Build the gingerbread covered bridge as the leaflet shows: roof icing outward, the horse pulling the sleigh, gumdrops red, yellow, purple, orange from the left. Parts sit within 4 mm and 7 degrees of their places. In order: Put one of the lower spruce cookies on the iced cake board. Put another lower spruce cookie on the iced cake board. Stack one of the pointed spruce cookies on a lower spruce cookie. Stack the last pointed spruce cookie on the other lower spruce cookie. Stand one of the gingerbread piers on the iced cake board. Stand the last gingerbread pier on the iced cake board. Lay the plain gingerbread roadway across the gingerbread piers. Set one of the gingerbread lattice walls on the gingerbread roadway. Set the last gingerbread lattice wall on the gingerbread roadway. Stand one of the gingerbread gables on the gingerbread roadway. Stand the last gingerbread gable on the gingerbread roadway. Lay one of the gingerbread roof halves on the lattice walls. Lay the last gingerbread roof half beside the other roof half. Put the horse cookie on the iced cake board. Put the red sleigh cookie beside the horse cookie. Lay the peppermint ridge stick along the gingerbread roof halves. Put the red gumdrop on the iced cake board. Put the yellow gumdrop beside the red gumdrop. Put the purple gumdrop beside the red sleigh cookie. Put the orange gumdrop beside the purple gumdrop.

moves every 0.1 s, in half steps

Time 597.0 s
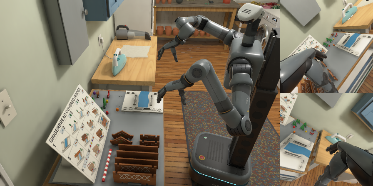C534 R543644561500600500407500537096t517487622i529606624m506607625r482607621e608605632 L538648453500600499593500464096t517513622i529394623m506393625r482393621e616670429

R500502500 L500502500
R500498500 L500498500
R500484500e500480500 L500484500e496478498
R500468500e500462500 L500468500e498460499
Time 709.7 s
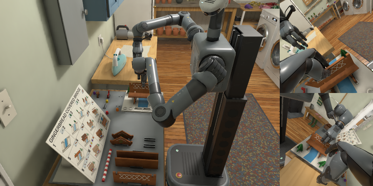C534 R495656578500600500491500400075t517501624i528592625m506593625r487540567e580597635 L502674533501600499492499400002t517462623i524444625m506444624r486457556e530650427

L508514568
L506522535
L502518513
hold
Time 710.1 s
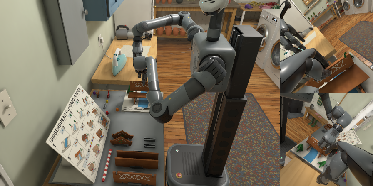C534 R495656578500600500491500400075t517501624i528592625m506593625r487540567e580597634 L502677540500600499492499400002t517462623i524444625m506444624r486457556e527651435

hold
hold
hold
L502504501503500499500
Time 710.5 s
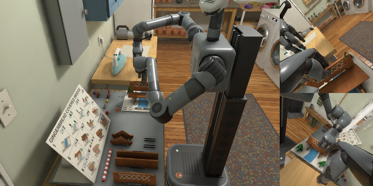C534 R495656578500600500491500400075t517501624i528592625m506593625r487540567e580597635 L502677540500600500492500400002t517462623i524444625m506444624r486457556e527651435

L501508503504498497500
L501512503502498496500
L502512501502500496500
L502512501
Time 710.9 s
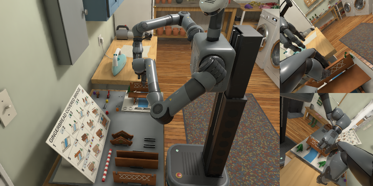C534 R495656578500600500491500400075t517501624i528592625m506593625r487540567e580597635 L502679541503600502493502400002t517462623i524444625m506444624r486457556e528653435

L501510498
L504510497
L504512497
L503512499
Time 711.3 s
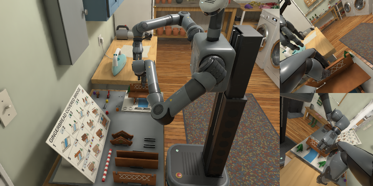C534 R495656578500600500491500400075t517501624i528592625m506593625r487540567e580597635 L502681541503600502493502400002t517462623i524444625m506444624r486457556e529653435

L503512499
L503510499
L503510499
L503512499
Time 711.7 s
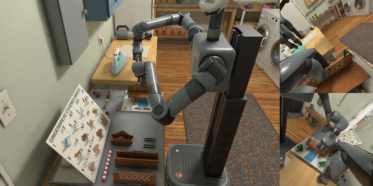C534 R495656578500600500491500400075t517501624i528592625m506593625r487540567e580597635 L502683541503600502493502400002t517462623i524444625m506444624r486457556e529654434

L503512499
L503512499
L503512499
L503512499
